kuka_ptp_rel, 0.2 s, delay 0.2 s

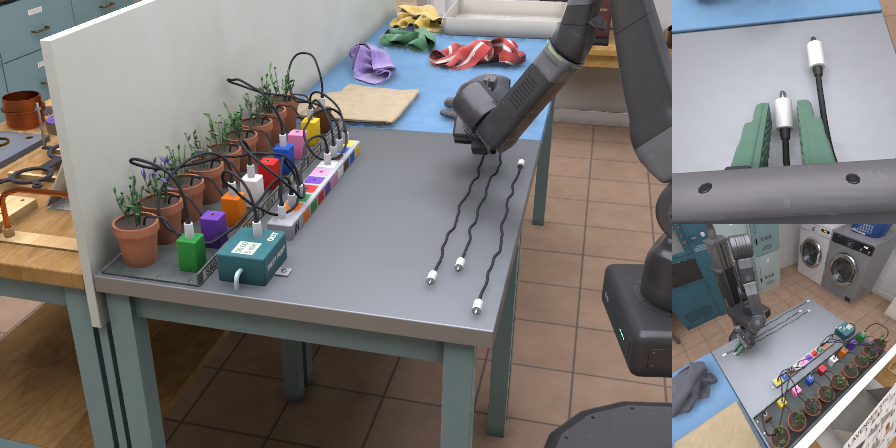R joints 28 34 111 -75 50 -46, 382 -379 16, -16 -75 -64, -98 21 0, 20. Torso joints 281. Base. Camera 535 1300 640, 9 -90 -43, -100 -9 -3

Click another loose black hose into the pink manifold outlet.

GRIP(0.4)
